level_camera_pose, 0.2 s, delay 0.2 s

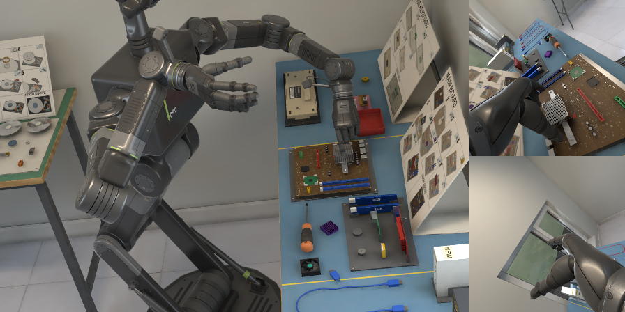R -96 783 1345, 100 -1 6, 6 5 -100, 96, tips 15 -12 123, 21 106 124, 4 106 125, -13 107 122, -28 104 102. L 113 1349 1840, 1 100 0, 5 0 100, 71, tips 15 12 123, 15 -104 124, 6 -44 75, -10 -40 66, -21 -39 59. Base. Camera 1435, -10 59 80, 99 16 0
R476696586600499506506505400096t500500500i500500500m500500500r500500500l500500500 L528837710501600500505500600071t500500500i500500500m500500500r500500500l500500500 B500500500

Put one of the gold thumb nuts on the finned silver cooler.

L528836713505600500496500600047t501482501i500513501m500500499l501500499
